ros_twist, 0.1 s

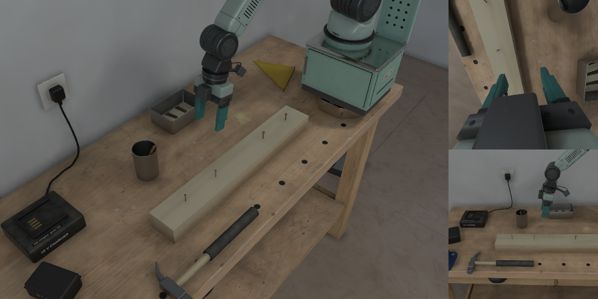R 567 -127 1072, 17 0 -99, 0 -100 0, 63. Camera 1289 535 1840, -57 -48 -67, -65 76 1

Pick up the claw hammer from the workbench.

twist: {linear: {x: 0.157, y: 0.167, z: -0.048}, angular: {x: -0.05, y: -0.14, z: -0.01}}
gripper: {position: 0.057}
